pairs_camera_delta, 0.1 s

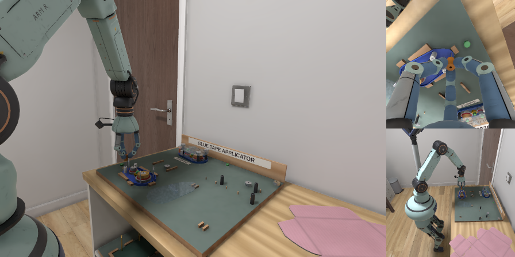R -252 98 772, -5 97 22, 34 -19 92, 10, tips 0 -14 146, 12 7 146, -10 6 146. Base. Camera 357, 4 -97 -23

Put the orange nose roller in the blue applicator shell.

position x=+0 y=+1 z=+0 grip=-10 thumb thumb_x=+0 thumb_y=+9 thumb_z=-5 index index_x=-12 index_y=-7 index_z=-7 middle middle_x=+13 middle_y=-7 middle_z=-8 | base forward=+0 left=+0 turn_left=+0.0
